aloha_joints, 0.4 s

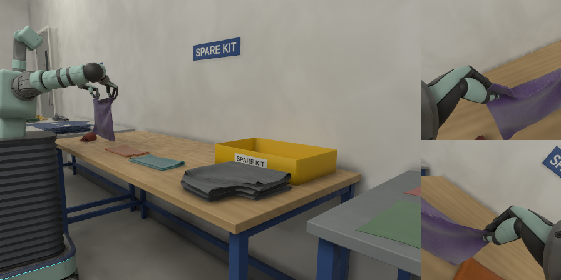R joints 92 61 -65 120 87 -83 107, 500 -66 307, 8 26 -96, 99 11 12, 0, tips 11 31 105, 18 37 104, 3 39 106. L joints 75 83 -52 135 81 -76 120, 468 166 300, 17 -43 -88, -98 -18 -10, 0, tips 13 -33 105, 18 -42 106, 2 -40 105. Torso joints 253. Base. Camera -74 -1925 349, 56 81 -16, 82 -57 0
[1.305, 1.442, -0.911, 2.353, 1.419, -1.327, 2.089, 0.00, 0.013, -0.033, 0.105, 0.018, -0.042, 0.106, 0.002, -0.040, 0.105, 1.613, 1.070, -1.128, 2.088, 1.513, -1.450, 1.866, 0.00, 0.011, 0.031, 0.105, 0.018, 0.037, 0.104, 0.003, 0.039, 0.106, 0.253, 0.000, 0.000, 0.000]

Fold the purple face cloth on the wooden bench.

[1.088, 1.606, -0.837, 2.370, 1.277, -0.951, 1.997, 0.00, 0.016, -0.063, 0.089, 0.015, -0.022, 0.095, 0.004, -0.031, 0.100, 1.653, 0.983, -1.175, 2.077, 1.505, -1.523, 1.957, 0.00, 0.017, 0.063, 0.089, 0.015, 0.020, 0.094, 0.005, 0.029, 0.099, 0.253, 0.000, 0.000, -0.001]
